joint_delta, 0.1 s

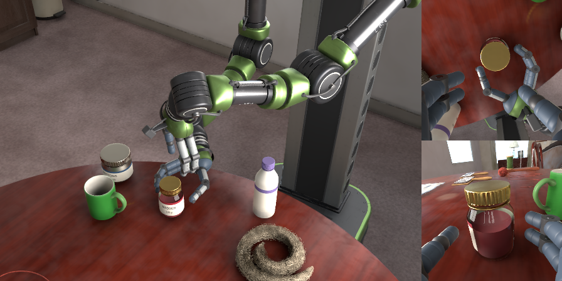R joints 4 -8 89 90 -49 -2, 612 -153 46, 99 9 -14, 9 -100 0, 82, tips 0 -50 145, 12 49 146, -12 49 146. L joints -27 47 61 41 -105 100, 616 -134 167, 0 0 -100, -49 -87 0, 67, tips 0 42 145, 12 -42 147, -12 -42 147. Torso joints 566. Camera 1340 385 950, -66 -40 -63, -51 86 0

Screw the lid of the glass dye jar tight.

R532441580479463525501t500499500i500500500m500501500 L503487555509464529501t500500500i500500500m500499500
